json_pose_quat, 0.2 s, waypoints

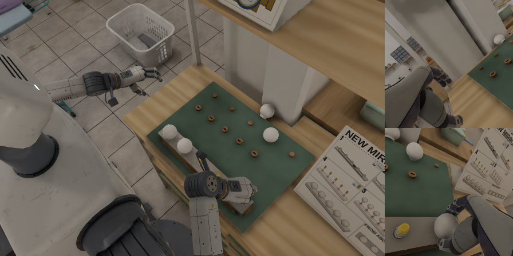R 373 -165 78, 1 1 -100, 86 -51 0, 46, tips 14 15 124, 24 76 125, 6 76 125, -10 43 55, -22 42 51. L 437 353 136, 45 -10 -88, -86 20 -47, 71, tips 15 -4 124, 23 -90 125, 6 -90 125, -10 -40 66, -21 -39 60. Base. Camera 135 -373 1022, 27 45 -85, 74 -67 -12
{"right": {"position": [0.373, -0.165, 0.078], "rotation": [0.004, -0.869, -0.494, -0.006], "gripper": 0.046, "thumb": [0.014, 0.015, 0.124], "index": [0.024, 0.076, 0.125], "middle": [0.006, 0.076, 0.125], "ring": [-0.010, 0.043, 0.055], "little": [-0.022, 0.042, 0.051]}, "left": {"position": [0.437, 0.353, 0.136], "rotation": [0.150, -0.603, 0.761, -0.188], "gripper": 0.071, "thumb": [0.015, -0.004, 0.124], "index": [0.023, -0.090, 0.125], "middle": [0.006, -0.090, 0.125], "ring": [-0.010, -0.040, 0.066], "little": [-0.021, -0.039, 0.060]}, "base": [0.000, 0.000, 0.000]}

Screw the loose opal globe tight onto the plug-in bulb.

{"right": {"rotation": [0.002, -0.885, -0.465, 0.000], "gripper": 0.033, "thumb": [0.015, 0.014, 0.124], "index": [0.024, 0.077, 0.125], "ring": [-0.010, 0.044, 0.055], "little": [-0.021, 0.041, 0.051]}, "left": {"thumb": [0.015, -0.003, 0.124]}}
